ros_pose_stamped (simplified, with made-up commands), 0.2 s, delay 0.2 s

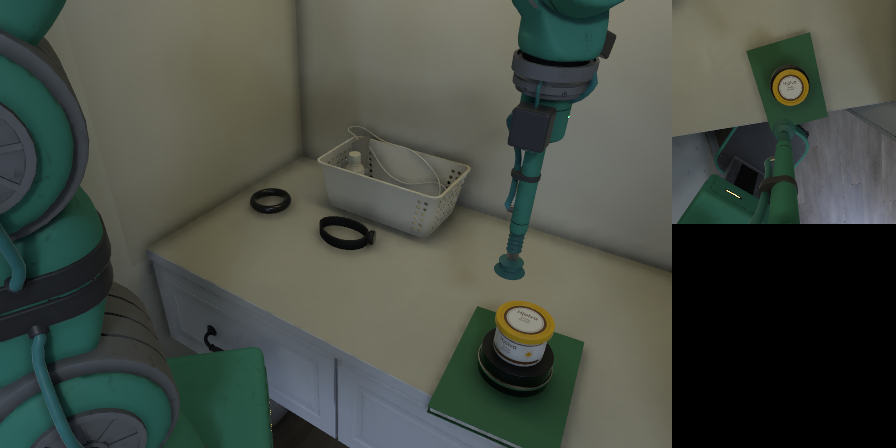R 463 144 202, 0 0 -100, 71 -71 0, 40. Camera 199 -274 565, 14 82 -55, 99 -17 -1
pose: {position: {x: 0.4629, y: 0.1445, z: 0.2020}, orientation: {x: 0.924, y: 0.382, z: 0.000, w: 0.001}}
gripper: {position: 0.0400}

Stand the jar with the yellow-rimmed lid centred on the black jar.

finished: true
